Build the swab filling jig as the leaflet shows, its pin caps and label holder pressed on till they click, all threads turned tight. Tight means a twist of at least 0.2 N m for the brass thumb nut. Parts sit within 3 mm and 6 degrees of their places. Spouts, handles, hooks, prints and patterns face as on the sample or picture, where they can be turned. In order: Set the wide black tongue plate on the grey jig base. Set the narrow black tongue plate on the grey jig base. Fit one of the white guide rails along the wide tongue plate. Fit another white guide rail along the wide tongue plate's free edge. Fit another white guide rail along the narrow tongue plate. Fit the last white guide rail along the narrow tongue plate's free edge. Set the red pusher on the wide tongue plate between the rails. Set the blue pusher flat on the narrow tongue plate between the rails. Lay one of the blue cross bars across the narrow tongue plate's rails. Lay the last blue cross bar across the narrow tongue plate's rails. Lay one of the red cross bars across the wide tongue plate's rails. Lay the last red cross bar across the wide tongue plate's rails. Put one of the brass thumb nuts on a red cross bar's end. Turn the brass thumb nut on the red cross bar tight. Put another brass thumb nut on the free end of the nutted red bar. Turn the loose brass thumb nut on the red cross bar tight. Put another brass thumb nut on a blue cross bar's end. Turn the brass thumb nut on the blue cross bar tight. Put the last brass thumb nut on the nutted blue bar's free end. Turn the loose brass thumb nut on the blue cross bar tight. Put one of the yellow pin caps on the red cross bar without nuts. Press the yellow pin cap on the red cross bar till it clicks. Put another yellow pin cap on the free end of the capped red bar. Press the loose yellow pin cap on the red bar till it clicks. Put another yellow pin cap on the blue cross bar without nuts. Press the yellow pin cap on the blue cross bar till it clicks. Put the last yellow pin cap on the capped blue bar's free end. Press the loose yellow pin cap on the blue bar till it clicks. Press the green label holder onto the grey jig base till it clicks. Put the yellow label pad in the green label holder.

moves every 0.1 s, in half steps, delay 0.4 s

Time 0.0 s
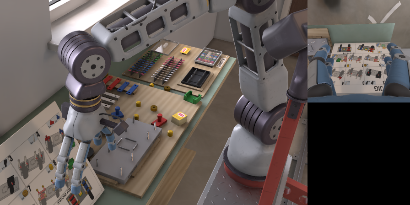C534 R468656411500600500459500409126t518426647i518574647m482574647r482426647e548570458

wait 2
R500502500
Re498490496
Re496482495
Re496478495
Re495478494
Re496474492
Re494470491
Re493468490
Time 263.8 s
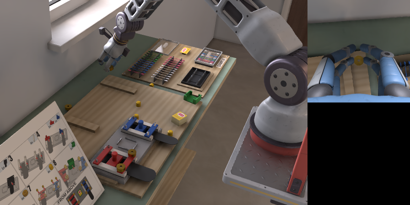C534 R465707610467589532544485588006t518488645i518510644m482518646r482482647e530583542

R544488391486404469500t500494502i500508503
R544492391482402474500t500497501i500504502m500495498r500506498
R543494390480402477500t500505498i500494497m500487495r500514495
R543496390476402479500t500510496i500486494m500480492r500520492
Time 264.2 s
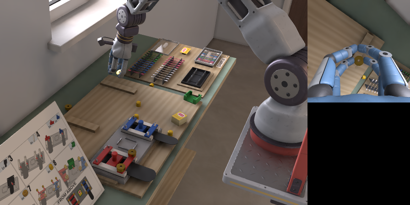C534 R474702587481597512477484596000t518492643i518504642m482517646r482482646e532572534

R543498390473402482500r500520492
R544502391469404484500t500504498i500494497m500483493r500518493
R544502391467404488500t500497502i500504502m500493498r500507498
R543504390463406490500t500494502i500508503m500497499r500504499
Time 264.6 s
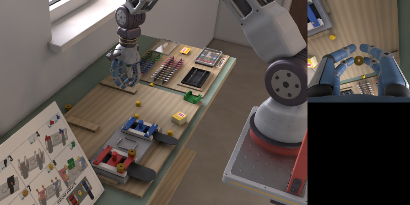C534 R484700564497600493420501560004t518488645i518509644m482518646r482482646e532566527

R543504390459406492500
R542510391458410493500t500501500i500499500m500490497r500510497
R540514397458416493500t500508496i500489495m500483493r500517493
R532516417464434495500t500510496i500486494m500480492r500520492
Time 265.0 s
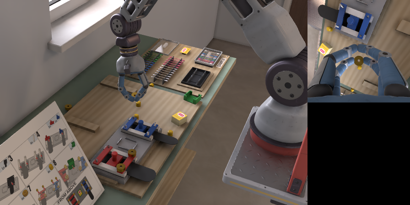C534 R493700541518596478402517494000t518491644i518504642m482517646r482482646e528564521

R524520438471452496500i500490495
R514514465482472497500t500501500i500499500m500488496r500512496
R505508486t500494502i500508503m500496499r500504499
hold
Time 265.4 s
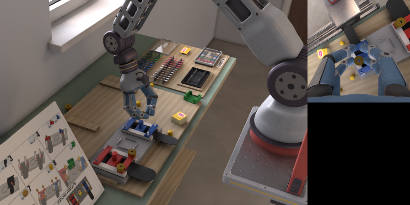C534 R502702518539587470427510433000t518490644i518506643m482518646r482482646e521566513

Rt500497501i500505501m500494498r500506498
Rt500505498i500493497m500487495r500514495
R500500500t500510496i500486494m500480492r500520492
R503502500
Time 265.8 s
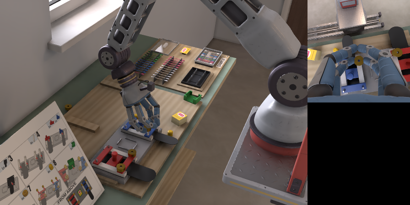C534 R506704510549581468445501417000t518490644i518505643m482518646r482482647e517570510

R503506500t500504499i500494498m500483494r500517493
R502508501t500497501i500504502m500493498r500507497
R499510502t500494502i500508503m500496499r500504499
R500510500t500494503i500511504m500497501r500503500
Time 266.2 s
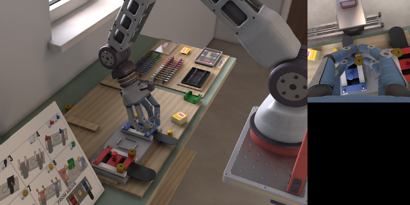C534 R506704510548581468445501417000t518491643i518505642m482517646r482483646e517570510

R500510500i500508503m500496500r500505500
R500510500t500499501m500495500r500506500
Rm500494499r500507499
Rm500494499r500508498
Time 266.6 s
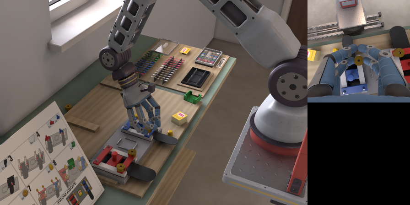C534 R506706510548581468444501417002t518489644i518507644m482518646r482482646e516571510

R500502500r500509498
Rm500493498r500509497
Rt500499500i500501500m500494498
Rt500495500i500505500m500497498r500505497
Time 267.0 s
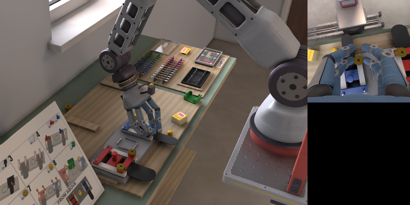C534 R506708510549581468444501417013t518485647i518514647m482518648r482481648e515572511

Rt500492500i500508500m500502498r500501497
Rt500490500i500511500m500506498r500497497
Rt500489500i500511500m500511498r500492498
Ri500508500m500511500r500490499
Ri500505500r500492501
Rm500503501
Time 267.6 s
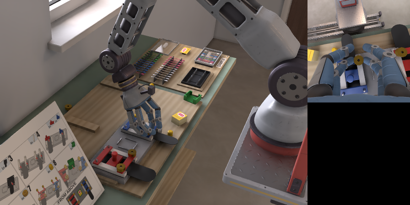C534 R506708510548582468444501417021t518481646i518518647m482518647r482481647e515572511

hold
Rr500499501
hold
R500498500
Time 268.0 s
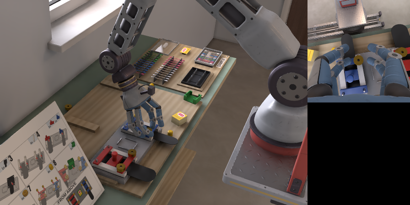C534 R506708510548582468444501417042t518470647i518529647m482529646r482472645e515572511

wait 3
R500490500500494507500
R500480500498484516500t500502500i500498500m500499500r500502500
R500480500496466529500t500505500i500495500m500495500r500505500
R499492502495448544500t500508500i500491500m500492500r500509500
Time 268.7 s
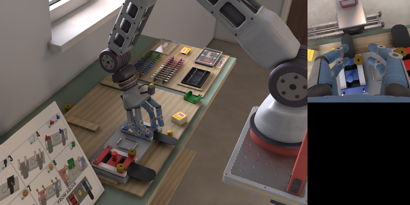C534 R506708510548582468444501417044t518470647i518530647m482530646r482470647e515572511

R499496502498432553500t500510500i500489500m500489500r500511500
R496498502504422555500t500502499i500497499m500497499r500503499
R497498500509420552500t500507498i500490497m500491497r500510497
R499500502512424544500t500502500i500498500m500499500r500502500
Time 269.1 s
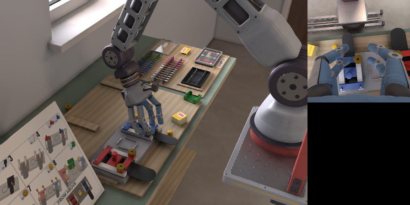C534 R506705510543586472455494411040t518472646i518528647m482529646r482472647e519567508

R499500502514436535500t500503501i500498501m500498501r500502501
R497502500511452526500t500499501i500499501m500500501r500501501
R500502500508474513500t500506498i500490497m500490497r500510497
Rt500501500i500500501m500499500r500501500
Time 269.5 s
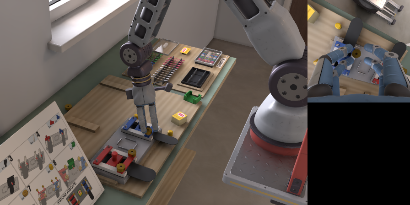C534 R505705511518598489510488401023t518480646i518519646m482520645r482481646e527556503

Rt500504499i500496499m500496499r500504499
R500500500500500500500t500498501i500505501m500504502r500495501
Rt500498501r500496501
Ri500504501
